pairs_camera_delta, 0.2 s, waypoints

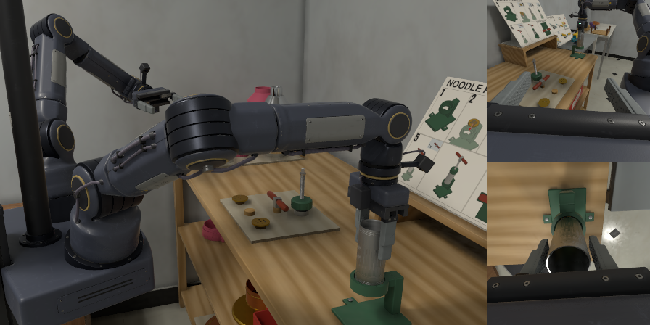R 230 145 845, 0 96 29, 35 28 -90, 59. L -227 -170 1431, 66 34 -67, -75 25 -62, 110. Base. Camera 546, 0 -96 -30

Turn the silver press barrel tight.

R: position x=+0 y=+1 z=+0 rotation rx=+0.0 ry=-26.8 rz=-8.2 | L: position x=+0 y=+0 z=+0 rotation rx=+0.0 ry=+0.0 rz=-0.1 | base forward=+0 left=+0 turn_left=+0.0
